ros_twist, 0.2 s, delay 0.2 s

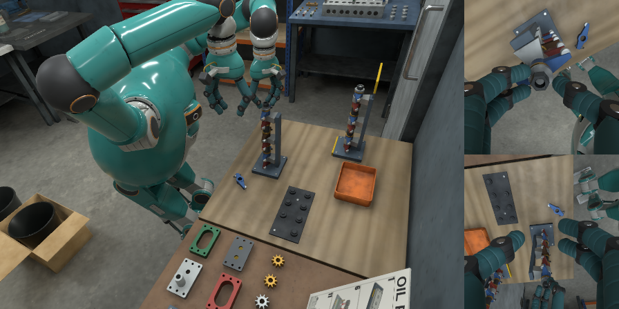R 330 -252 382, 1 0 -100, -91 41 -1, 34, tips 0 -26 146, 12 25 147, -12 25 147. L 408 -71 280, -1 -1 -100, -80 -60 1, 21, tips 0 20 145, 12 -19 147, -12 -19 146. Base. Camera 431 -844 780, -14 72 -68, 99 9 -10

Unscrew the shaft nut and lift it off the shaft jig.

right_twist: {linear: {x: 0.000, y: 0.000, z: 0.000}, angular: {x: 0.00, y: 0.00, z: 0.00}}
right_gripper: {position: 0.034}
right_thumb: {thumb_x: 0.000, thumb_y: 0.000, thumb_z: 0.000}
right_index: {index_x: 0.000, index_y: 0.000, index_z: 0.000}
right_middle: {middle_x: 0.000, middle_y: 0.000, middle_z: 0.000}
left_twist: {linear: {x: 0.000, y: 0.006, z: -0.003}, angular: {x: -0.03, y: 0.03, z: -2.18}}
left_gripper: {position: 0.017}
left_thumb: {thumb_x: 0.000, thumb_y: -0.013, thumb_z: 0.001}
left_index: {index_x: 0.000, index_y: 0.018, index_z: 0.000}
left_middle: {middle_x: 0.000, middle_y: 0.013, middle_z: 0.000}
cmd_vel: {linear: {x: 0.000, y: 0.000}, angular: {z: 0.00}}
